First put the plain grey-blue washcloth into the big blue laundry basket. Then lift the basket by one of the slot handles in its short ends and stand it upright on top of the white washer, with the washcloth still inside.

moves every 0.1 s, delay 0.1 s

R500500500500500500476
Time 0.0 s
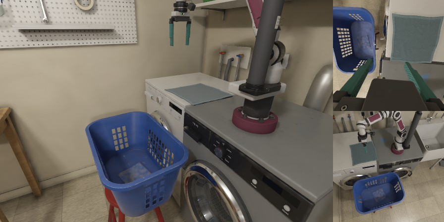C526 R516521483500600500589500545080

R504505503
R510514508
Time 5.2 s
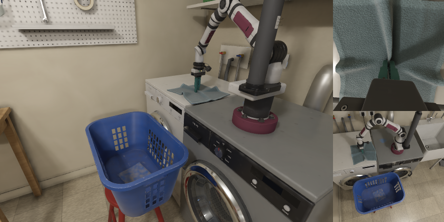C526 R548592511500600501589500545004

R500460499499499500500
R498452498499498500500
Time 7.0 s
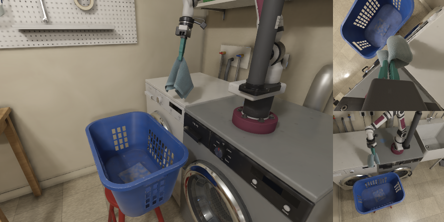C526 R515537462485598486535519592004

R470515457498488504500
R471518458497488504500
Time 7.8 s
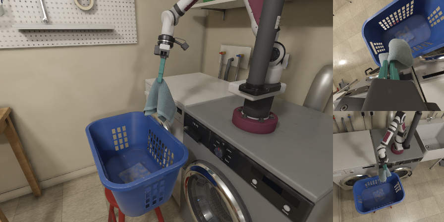C526 R490555426482595475500525597004

R475531464498490504500
R475532464498490504500
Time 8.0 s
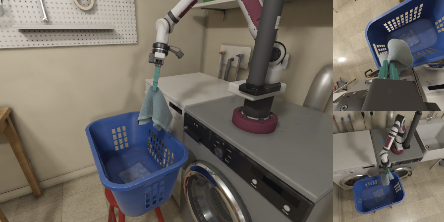C526 R485562418482595473493526596004

R476531465498490504500
R478529467498490504500
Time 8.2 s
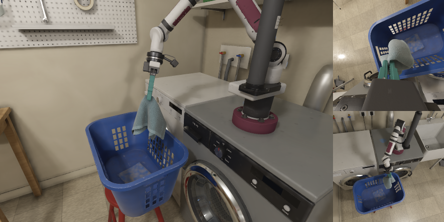C526 R480569410482594471485527595004

R482523473499492504500
R487516481499495503500
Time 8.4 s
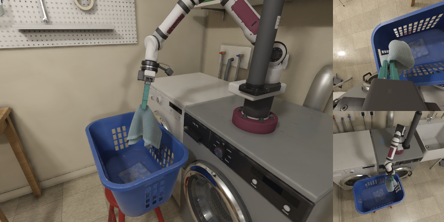C526 R475575403483593468478528594004

R492509490499497502500
hold
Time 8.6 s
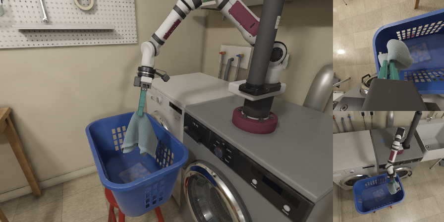C526 R472579399482593467474527593004

hold
hold
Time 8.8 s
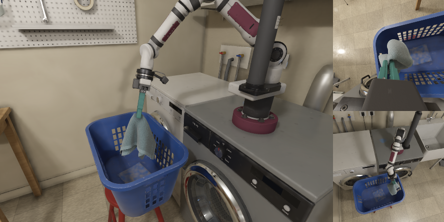C526 R471580398482593467473528592004

hold
hold
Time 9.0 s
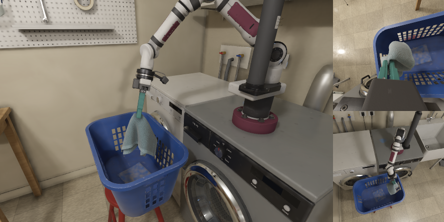C526 R471580398482593467473528592004

hold
R500512500500498500500
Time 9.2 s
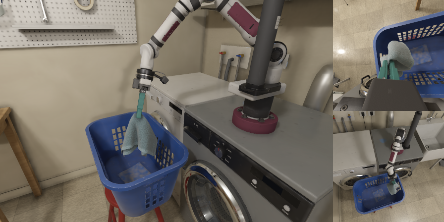C526 R471580398482593467473528592004

R500526499500497501500
R500538499500496502500
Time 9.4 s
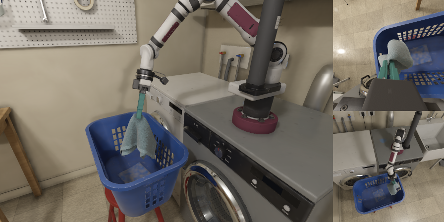C526 R471582398482593467472528592004

R500546500499495502500
R500550501499495502500
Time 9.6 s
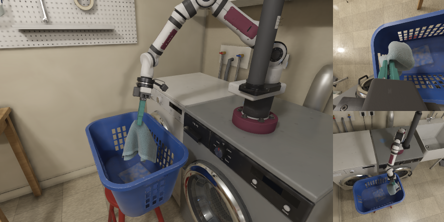C526 R471590398482592466469528591004

R500550500500496502500
R500551500500496502500
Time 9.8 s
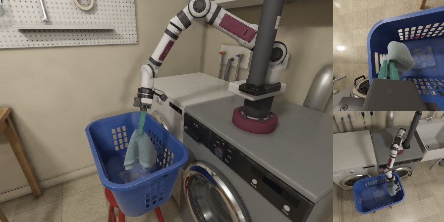C526 R471601398483592464465528589004

R500550500500495502500
R500550500500495502500
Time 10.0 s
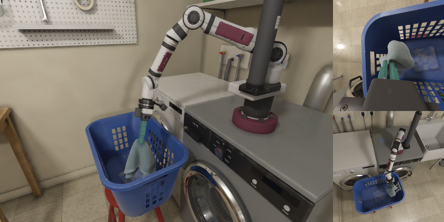C526 R471613398483592464462528588004

R499551500500495502500
R499551500499495503500
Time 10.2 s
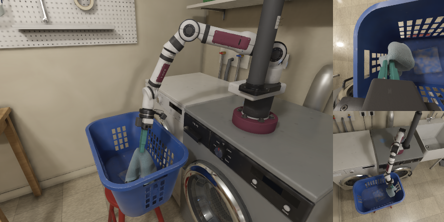C526 R472624398484591463459528587004

R500550500499495503500
R500548500500496502500
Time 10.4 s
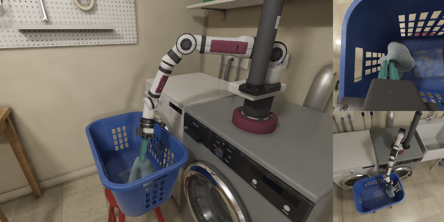C526 R472635398484591461455528585004

R499545500500496502500
R499539500
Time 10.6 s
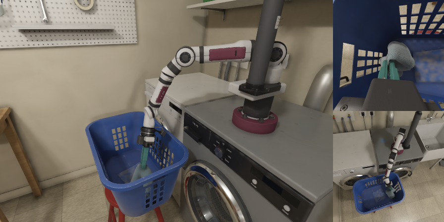C526 R472646397485591460452528583004

R499533500
R499528500
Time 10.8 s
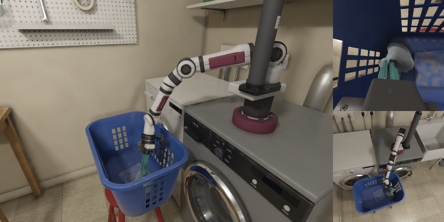C526 R472655397485590460450528582004

R499522500501500501540
R499513500500500501540
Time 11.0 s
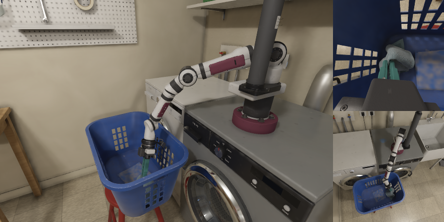C526 R472661397485590460450528582004

R499505501500500501540
R499500501500500501534
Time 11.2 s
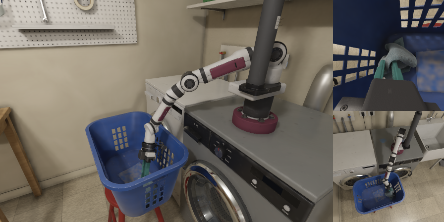C526 R472665397485590460450528582024

hold
R500500500
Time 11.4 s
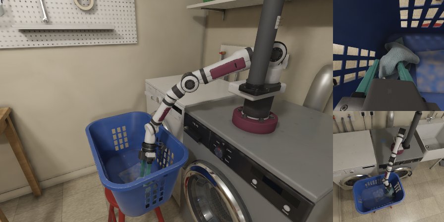C526 R472665397484590460450528582053

hold
hold
hold
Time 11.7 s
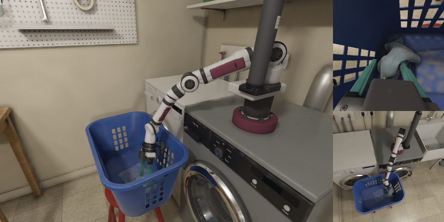C526 R472665397484590460450528582058

R502488498498499497500
R504474496494498493500
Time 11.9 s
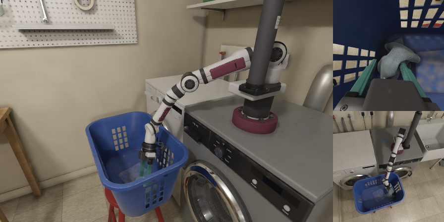C526 R472664397485590459450528582058

R506463493491498490500
R508456491489497488500
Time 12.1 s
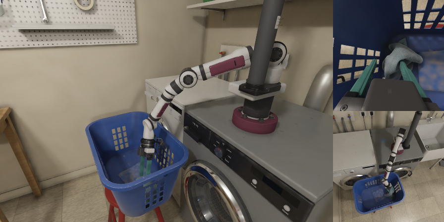C526 R473657396491589455451535579058

R511456489488496487500
R512460487487496486500
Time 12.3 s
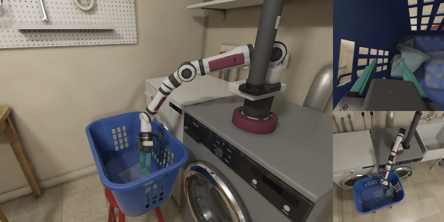C526 R474647394499585448452546575058

R513464485487496486500
R515467484487496486500
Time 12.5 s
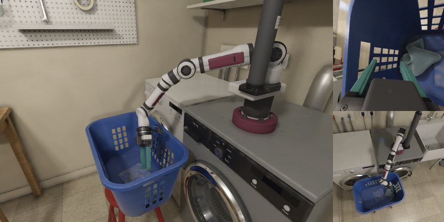C526 R477639391509580440456557569058

R515469484488497487500
R514472484488497488500
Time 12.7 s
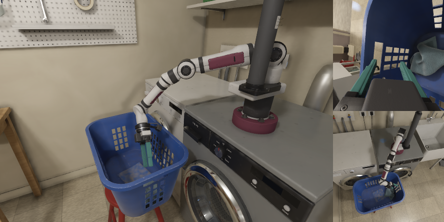C526 R480632388518573434460567563058

R511478487490497490500
R508485492493498493500
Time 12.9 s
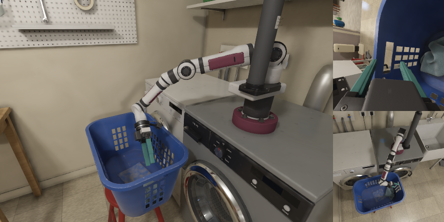C526 R483627385525566429465575557058

R505492496496499496500
R502497498
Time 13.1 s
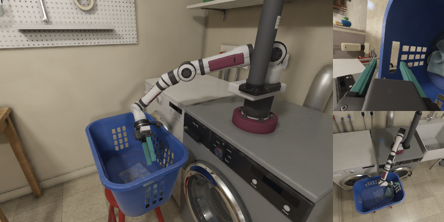C526 R484624384528562427467578553058

hold
hold
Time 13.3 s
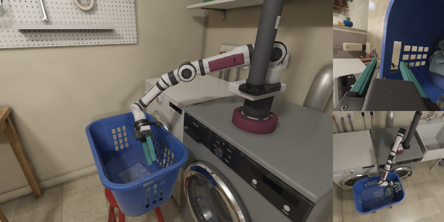C526 R484624383529561426468579553058

R506502492500501500500
R512505484500503500500
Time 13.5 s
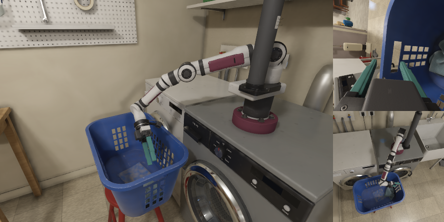C526 R485624383529561426468579553058

R513511480
R510516478500501500500
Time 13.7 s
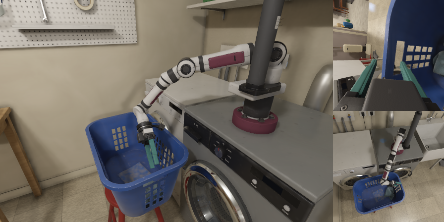C526 R488625379527561425469579553058

R508518477
R508518477
